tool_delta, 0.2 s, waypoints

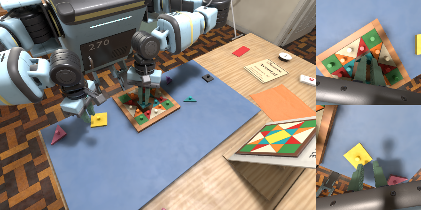R -216 487 336, 0 100 0, -23 0 -97, 22. L -32 489 416, -3 97 -24, -99 0 13, 11. Base. Camera 578, 3 78 63, 100 -4 0

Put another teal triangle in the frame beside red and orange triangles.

R500500500 L497500518500499500489
